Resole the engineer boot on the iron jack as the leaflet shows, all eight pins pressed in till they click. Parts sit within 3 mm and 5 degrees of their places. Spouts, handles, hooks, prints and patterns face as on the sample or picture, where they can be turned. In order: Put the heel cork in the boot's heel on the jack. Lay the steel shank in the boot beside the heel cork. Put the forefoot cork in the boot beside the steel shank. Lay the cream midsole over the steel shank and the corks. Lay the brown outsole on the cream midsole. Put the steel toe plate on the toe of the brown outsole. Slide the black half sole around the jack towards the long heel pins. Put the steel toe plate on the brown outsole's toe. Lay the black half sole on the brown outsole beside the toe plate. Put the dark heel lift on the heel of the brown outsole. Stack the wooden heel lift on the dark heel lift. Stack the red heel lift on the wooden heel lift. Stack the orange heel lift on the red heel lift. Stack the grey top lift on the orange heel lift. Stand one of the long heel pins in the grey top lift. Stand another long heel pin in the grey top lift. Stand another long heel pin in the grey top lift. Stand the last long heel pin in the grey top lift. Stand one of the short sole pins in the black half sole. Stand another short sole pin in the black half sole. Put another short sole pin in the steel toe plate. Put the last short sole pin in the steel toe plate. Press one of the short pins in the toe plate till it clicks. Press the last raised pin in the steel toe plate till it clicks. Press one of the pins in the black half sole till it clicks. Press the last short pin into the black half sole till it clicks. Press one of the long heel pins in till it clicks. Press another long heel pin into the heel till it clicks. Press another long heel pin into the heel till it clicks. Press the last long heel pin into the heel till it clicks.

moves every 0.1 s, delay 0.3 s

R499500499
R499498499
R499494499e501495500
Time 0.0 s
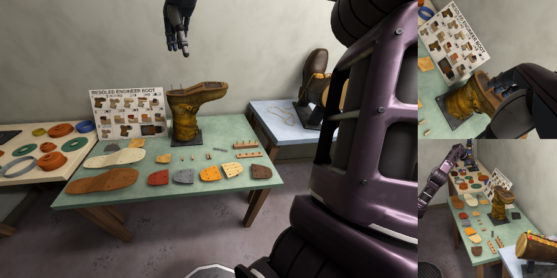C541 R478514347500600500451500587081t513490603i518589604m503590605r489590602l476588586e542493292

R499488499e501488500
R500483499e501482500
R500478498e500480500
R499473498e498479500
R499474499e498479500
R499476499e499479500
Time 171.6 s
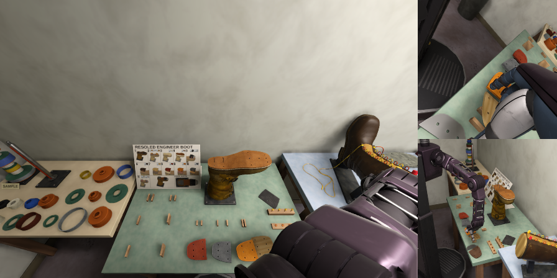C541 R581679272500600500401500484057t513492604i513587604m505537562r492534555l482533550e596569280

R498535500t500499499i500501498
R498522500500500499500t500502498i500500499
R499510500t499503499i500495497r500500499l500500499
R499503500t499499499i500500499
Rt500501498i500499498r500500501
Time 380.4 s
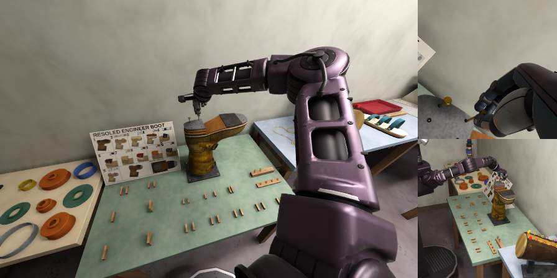C541 R485577379500599512475488596002t512531604i519544605m505548605r492535550l482534546e547522315

R499509499t500502499r500500501
hold
Rt500503499
Rt500505499
R500500499m500497499
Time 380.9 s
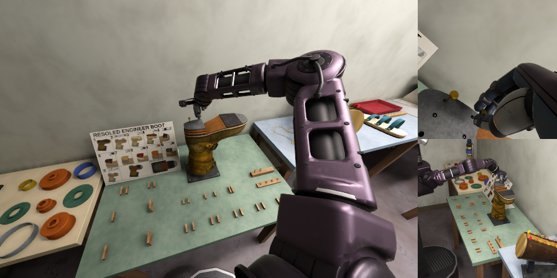C541 R485581379500599512475488596002t512531604i520544605m505547605r492535551l482534547e547523316

Rt500502499m500499499
Rt500499500i500499500m500499500
Rt500497500i500502500m500502500
Rt500495500i500505500m500504500
Rt500493500i501512500m500507500r500500501l500500501
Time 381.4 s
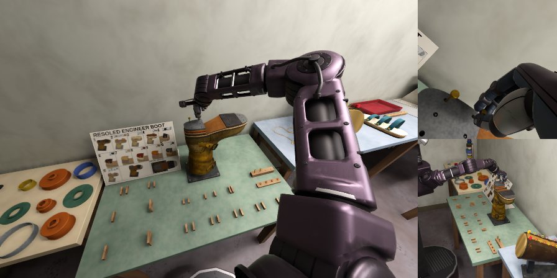C541 R485581379500599512475488596002t512531604i520544605m505548605r492535552l482534547e547523316

Rt500496500i501511500m500507500r500500502
Ri500508500l500499502
Ri499502500m500501500l500499502
Ri499499500r500500501l500499502
Ri500498500m500499500r500500501
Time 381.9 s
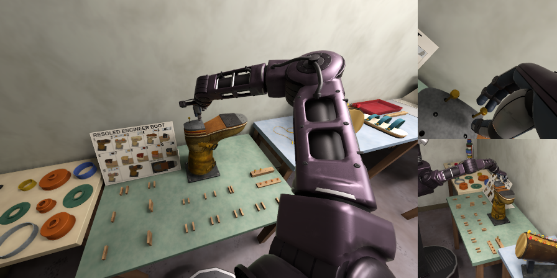C541 R485581379500599512475488596018t512524604i521555605m505555605r492535553l482534548e547523315

R499493498
R499482498r500499501
R502476497
R508477494
R518482487
R530487479
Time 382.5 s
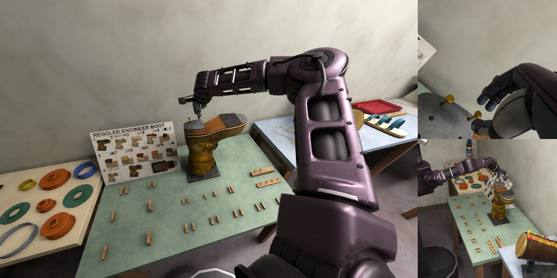C541 R485577378500599512475488596018t512524604i520554605m505555605r492534555l482533550e547522315

R541493473499500500500
R546501469
R546510469e554527479
R544518471
R542526474499500500500
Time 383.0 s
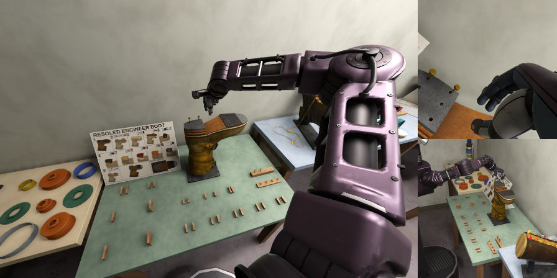C541 R499570370500599512475489596017t512524604i520554605m505555605r492534555l482533550e561520308

R540533477
R537538481
R535542485
R533544490
R532546494e514560469
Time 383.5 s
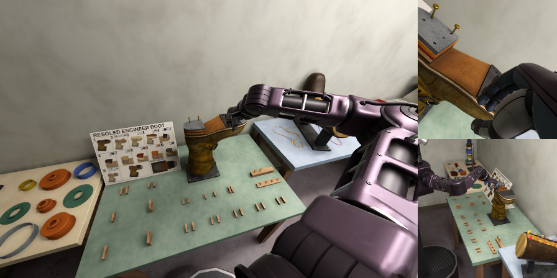C541 R522582356499599511475489596017t512524604i520554605m505555605r492534555l482533550e586540297

R531546498499500500500e509548469
R532547501e506538470
R532546504499500500500
R532546507
R531544510499500499500
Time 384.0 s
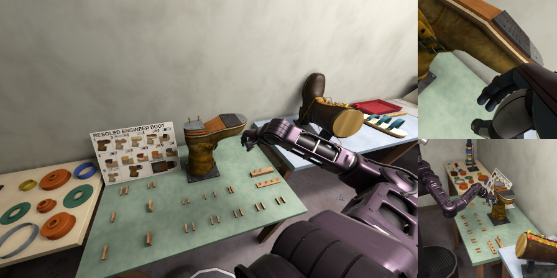C541 R539606353499599510475490596017t512524604i520554605m505555605r492534555l482533550e595571282

R532544513498500499500
R532542515
R533540517499501500500e498499507
R530536516
R525530514
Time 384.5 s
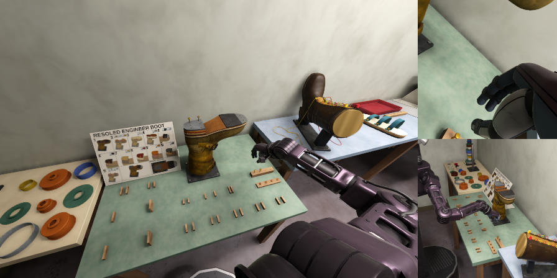C541 R556630358499600508475492596017t512524604i520554605m505555605r492534555l482533550e596582273

R516525510
R507521504
R501515500
R499507499
hold
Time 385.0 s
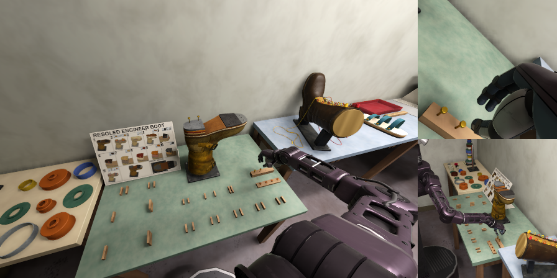C541 R569646364499600507475493597017t512524604i520554605m505555605r492534555l482533550e594582278

hold
R499509499
R499519498500499501500
R498520499
R499515499
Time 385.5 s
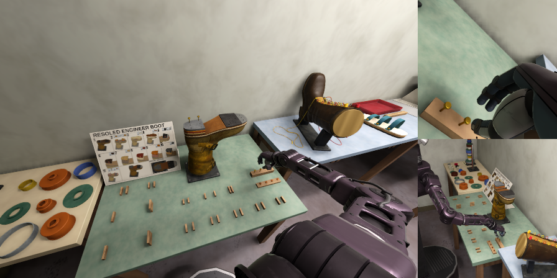C541 R569649364499600507475493597017t512524604i520554605m505555605r492534555l482533550e592584278

R499508499
hold
hold
Rt500504500i500495500m500495500
hold
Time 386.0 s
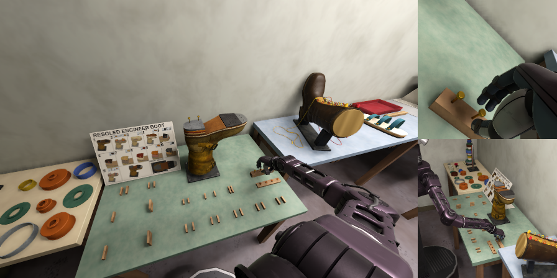C541 R569657364498600507475493596017t512524604i520554605m505555605r492534555l482533550e590589279

Ri500495500m500495500
Rt500504500i500496500m500496500
Rm500497500
Rt500501500i500499500m500499500
Rt501504499i499497499m500497499
Rt501505499i499497499r500500498l500500498
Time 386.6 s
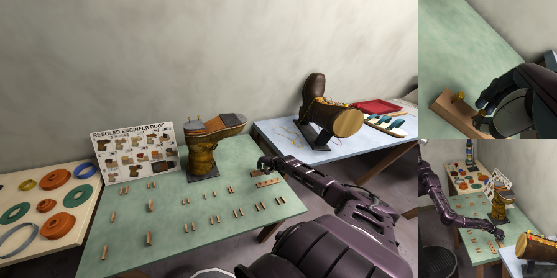C541 R569657364498600507475493596007t512529604i520548605m505549605r492534555l482533550e590589279

Rt500503499
Rt500503499r500500497
Rt500504499l501500498
Rt500505498m500497499r500500498
Ri500497499r500500498l501501498
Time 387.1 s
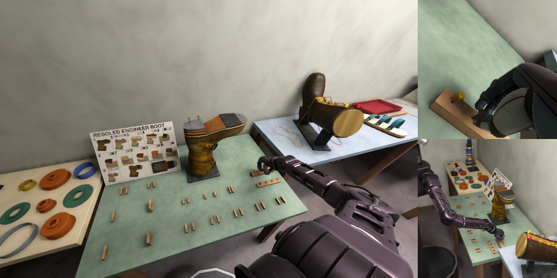C541 R569657364498600507475493596003t513531604i520546605m505547605r492534553l482533548e590589279

Rt500505498
R499495499r499501498
R499487499l500501499
R499477499t500506498
R499468497m500497498r500501499l500501499
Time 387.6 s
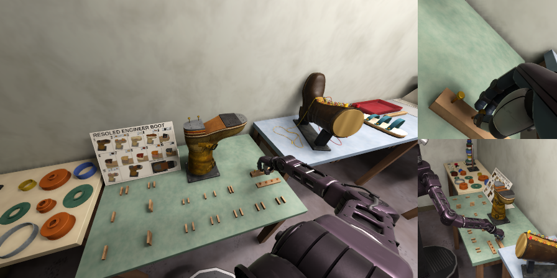C541 R569657364498600507475493596003t513531604i520546605m505547605r492534551l483533546e590589279

R498459492r500501499l500500499
R496452486499500500500i499497499m500496498
R492449482t501507498r500501498l500500499
R489447480
R485448482l500501499
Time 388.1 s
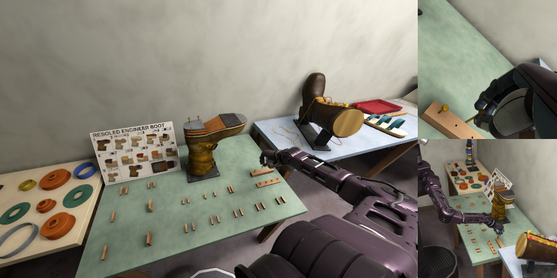C541 R569642362498600507475493596002t513531604i520546605m505547605r492535549l482535544e595580277

R480450484500500500500
R473452488
R468453491
R463456496
R459460499
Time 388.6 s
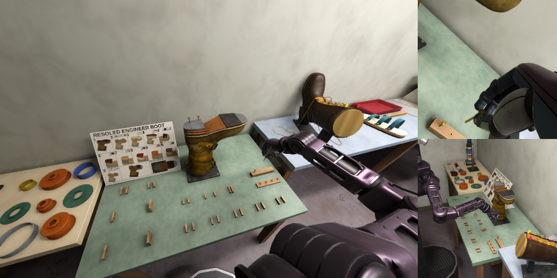C541 R561615353498600507475493597002t513532604i520546605m506547605r492536547l482535543e599577268

R456464502500500501500
R454467504
R451469505
R450472507
R449475508
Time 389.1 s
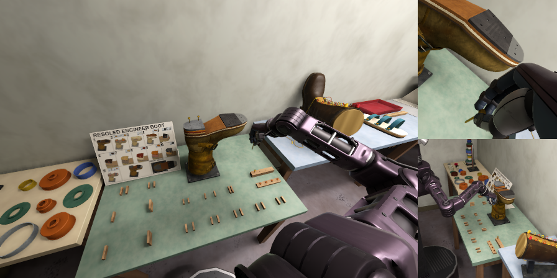C541 R541594352498600507475492597002t513532604i520546605m506547605r492536547l482535543e597568279

R449478509500500500500
R448480510e462459532
R446481510
R445484510e453463525
R445485511e450462520
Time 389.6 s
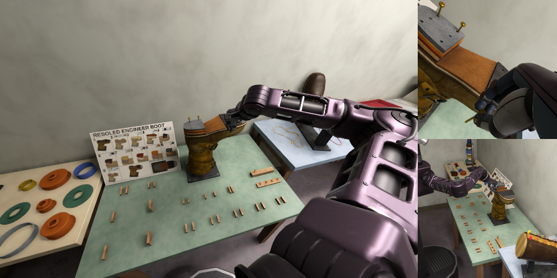C541 R516581357498600507475493597002t513532604i520546605m506547605r492536547l482535543e585543298

R447487511e449470517
R449490509e451480515
R458494507e460489511
R472499504e473496507
R486502502
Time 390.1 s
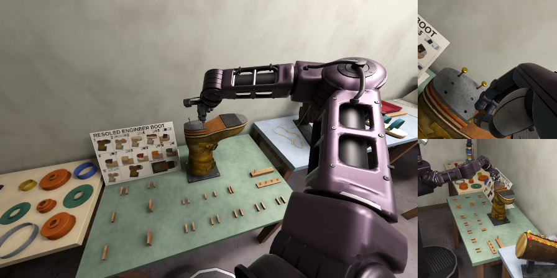C541 R489574363498600506475493597002t513532604i520546605m506547605r492536547l482535543e561525311

R495501500
hold
hold
R501502497503500502500
R501504495506500503500t499506498
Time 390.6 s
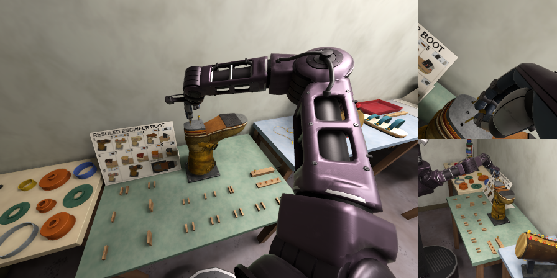C541 R478574365498600507475493597002t513532604i520546605m506547605r492536547l482535543e548521314

R501503495505500503500
hold
hold
hold
R500499500494500501500
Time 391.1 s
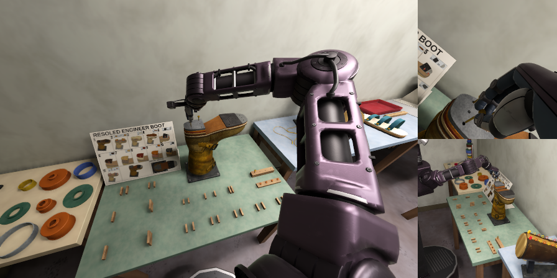C541 R478575364494599512475486596002t512532604i520546605m506547605r492536547l482535543e550522314

R500499500488500502500
R500498501486500503500
R499498501488500503500
R499499500493500502500
hold
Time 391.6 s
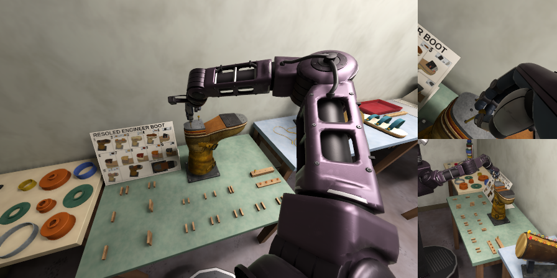C541 R478575364492600502476496597002t512532604i520546605m506547605r492536547l482535543e550523314

R500499498t501506498
hold
R500499499500500500500
hold
hold
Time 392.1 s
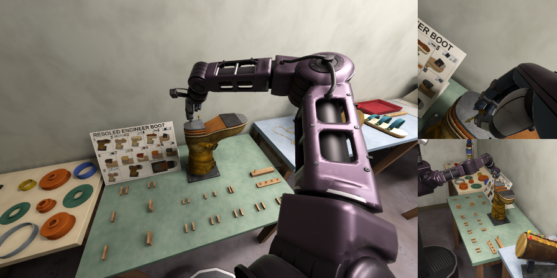C541 R478575364490599493476504597002t512531604i520546605m506547605r492536547l482535543e550523315

R500501502
R502503505
R502505505
R501505503
R500503500
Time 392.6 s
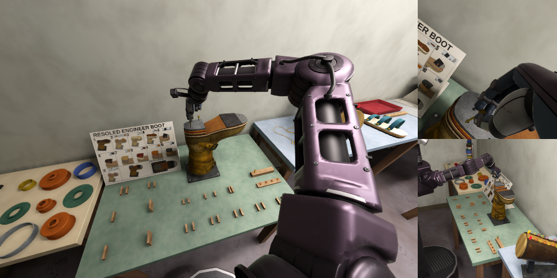C541 R479575365490599493475505597002t513531604i520546605m506547605r492536547l482535543e550524315

R499501499
hold
hold
hold
R500504498
R500509498
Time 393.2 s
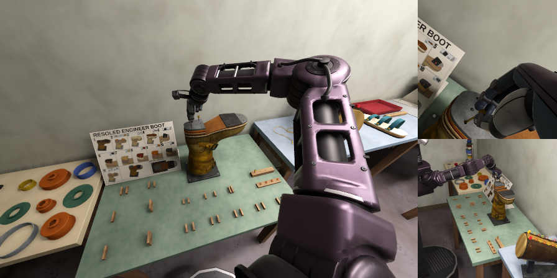C541 R479577367490599493476504597002t513531604i520546605m506547605r492536547l482535543e550525316

R500511499
R500509499
hold
hold
R500503499
hold
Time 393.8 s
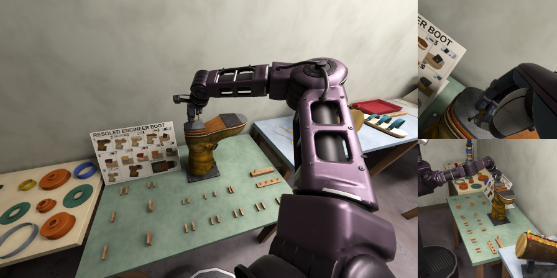C541 R479580367490599493475504597002t513532604i520546605m506547605r492536547l482535543e550526316

hold
hold
R498502498
R498502496
R497501495
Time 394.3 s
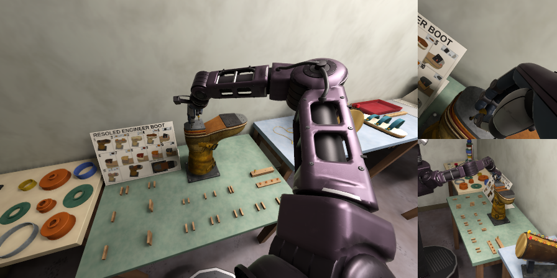C541 R479581367489599493475504597002t513531604i520546605m506546604r492536547l482535543e550526316

R497500495
hold
hold
hold
Rt500503499i500498499m500498499
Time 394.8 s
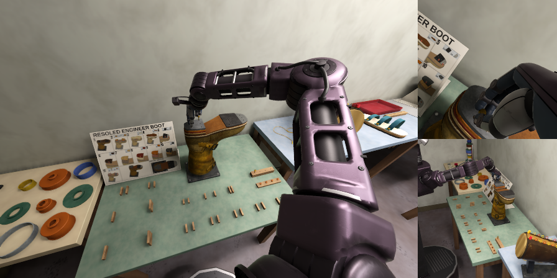C541 R478581365490599493476504597002t513531604i520546605m506546604r492536547l482535543e549526316

Rt500501500i500499500m500499500
Rt500498500i500502500m500502500
Rt500496500i500505500m500505500
Rt500496500i500505500m500506500
Rt500497500i500504500
Ri500504500m500504500r500499503l500500501
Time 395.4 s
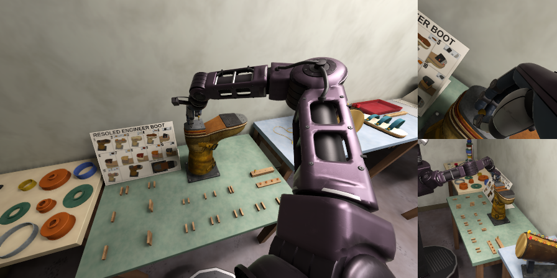C541 R478581365490599493476504597004t513530604i520546605m506546604r492536547l482535543e549526316

Rt500499500i500503500m500502500l501498503
Rm500502501r500497504l501497504
Rt500499501r500499505l500498504
R500493499l500500503
R500482498t500499500i500501500l500500502
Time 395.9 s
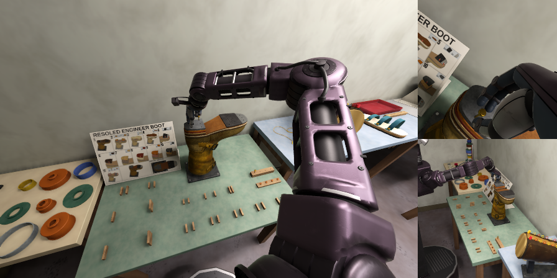C541 R478581365490599493476505597014t513526604i520553605m506553604r492535549l482535544e549526316

R502475497r500500502
R506476495l500500501
R515481491501500499500
R529485484502500499500e532502489
R540492479503500498500e543509485
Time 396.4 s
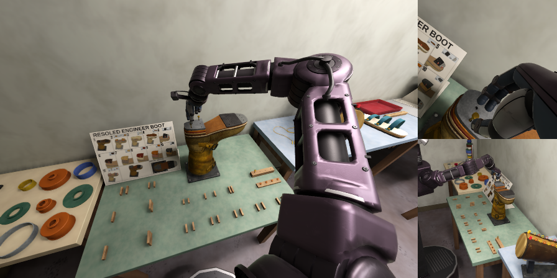C541 R479575365490599493476504597017t513525604i520554605m506554605r492534554l482533549e550523315

R546502476503500498500
R546513478504500498500
R544523481504500498500
R542532485503500497500
R538538489503499497500
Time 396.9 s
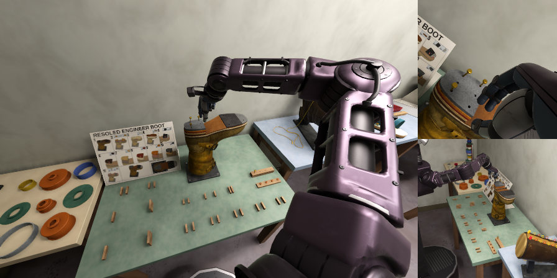C541 R494570357491600497476501597017t513524604i520554605m506554605r492534555l482533549e566526308

R535541493503500498500
R534543496502500498500
R533545498
R532546501
R531545503
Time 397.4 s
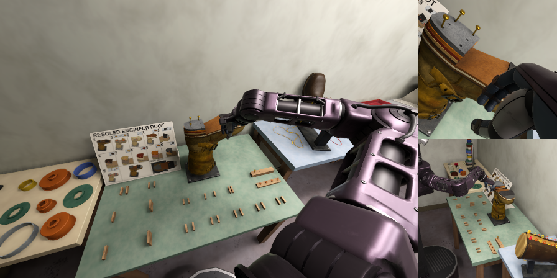C541 R516586351495600503475495597017t513524604i520554605m506554605r492534555l482533549e586544298

R532545505501500499500e512526478
R533544507e510522479
R533543508501500499500e507520482
R533542509501501499500e504516487
R534541510e502508493
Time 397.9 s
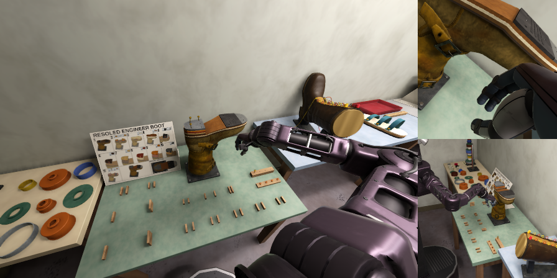C541 R533610351496600504475495597017t513524604i520554605m506554605r492534555l482533550e595562286

R535540511501500499500
R535540512501500499500
R531535512
R526529510501500499500
R518523506
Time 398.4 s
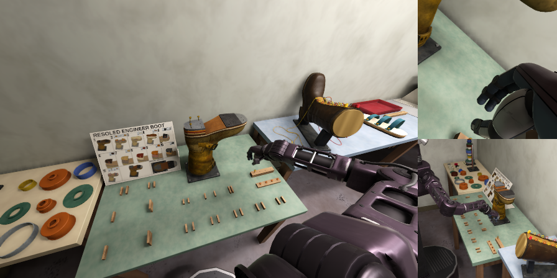C541 R551632356497600505475494597017t513524604i520554605m506554605r492534555l482533550e597568280

R508519502
R501514500
R499508499
hold
hold
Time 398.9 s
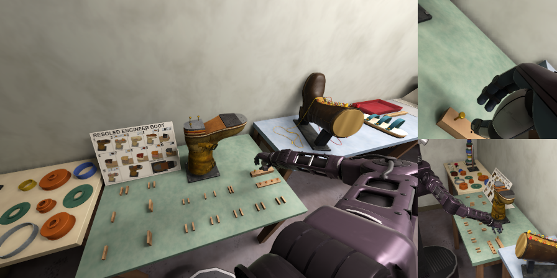C541 R563647361498600507475493597017t513524604i520554605m506554605r492534555l482533550e594567286

hold
R495509500
R492518502
R492520502
R495516501
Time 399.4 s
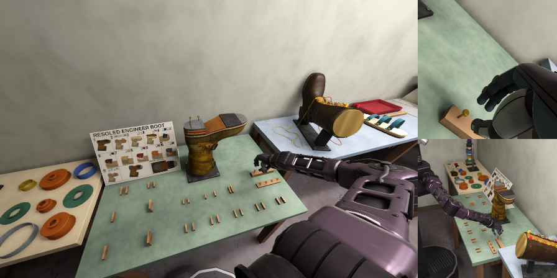C541 R563650361498600507475493597017t513524604i520554605m506554605r492534555l482533550e594570285

R497509500
hold
hold
hold
Rt500504500i500496500m500495500
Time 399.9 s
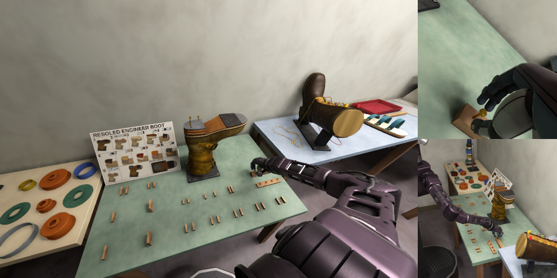C541 R560658362498600506475493597017t513524604i520554605m506554605r492534555l482533550e591580284

hold
Ri500496500m500494500
Rt500504500i500496500
Ri500496500
Rt500502500i500498500
Rt500503499i499500500m499497499
Rr500500498l501500498
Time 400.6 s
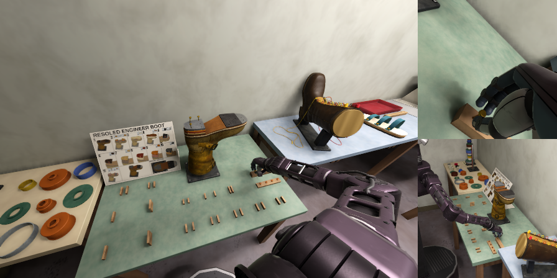C541 R560658362498600507475493597008t513528604i520550605m506549606r492534555l482533550e591581284

Rt500503499i499499500m500495499
Rm500496499r500500497
Rl500501498
Rt500503499r500500498
Rt500505499i500498499r500501498
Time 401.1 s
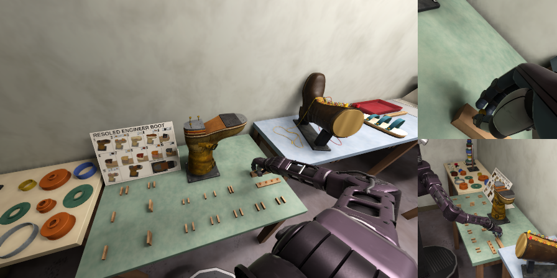C541 R560658362498600507475493597004t513531604i519548605m505547606r492534554l482533548e591581284

R499498499m500497498l500500499
R499491499m500496498r500501498l500500499
R499483499t499505498l500500499
R498475498
R495470498500501500500
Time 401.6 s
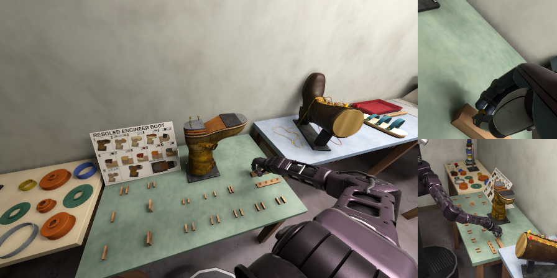C541 R560657362498600507475493597003t513531604i519547605m505546606r492535551l482534546e591580284

R486465495e505469504
R476461493500500500500e505479499
R470457490
R468455488t499506498i500498499r500501499l500500499
R467453488t500507498i500497499m500495498l500501499
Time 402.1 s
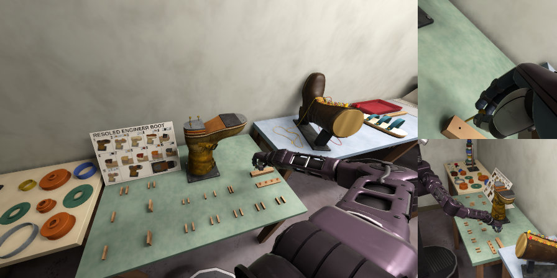C541 R558645361498600507476493597003t513531604i520547605m505546605r492535550l482534545e594568285

R466454488r500501498
R465455488l500501499
R464455488
R464455489l500500499
R464455490
